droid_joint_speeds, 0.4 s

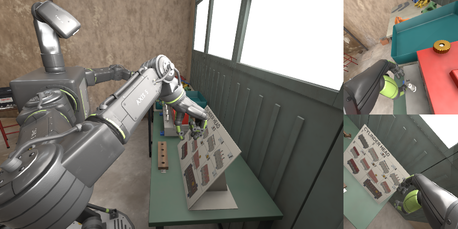R joints 102 80 -76 125 81 -84 44, 413 -325 1136, -1 0 -100, 100 1 -1, 25, tips 15 27 124, 24 67 126, 6 67 125, -10 40 66, -21 39 60. L joints 88 54 -105 65 60 -73 120, 586 519 918, 25 -7 -96, 4 -100 9, 25, tips 15 -30 123, 24 -70 125, 6 -70 126, -10 -41 66, -21 -40 59. Torso joints 447. Base. Camera 203 -732 1403, 32 86 -40, 94 -34 3

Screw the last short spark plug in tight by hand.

[0.00, 0.00, 0.00, 0.01, 0.00, -0.01, 0.01, 0.74, 0.000, 0.000, 0.000, 0.000, 0.000, 0.000, 0.000, 0.000, 0.000, 0.000, 0.000, 0.000, 0.000, 0.000, 0.000, -0.06, -0.35, 0.12, -0.48, 0.17, -0.20, 0.14, 0.68, -0.003, 0.025, 0.006, 0.000, 0.000, 0.000, 0.000, 0.000, 0.000, 0.000, 0.000, 0.000, 0.000, 0.000, 0.000, 0.000, 0.000, 0.001, -0.002]
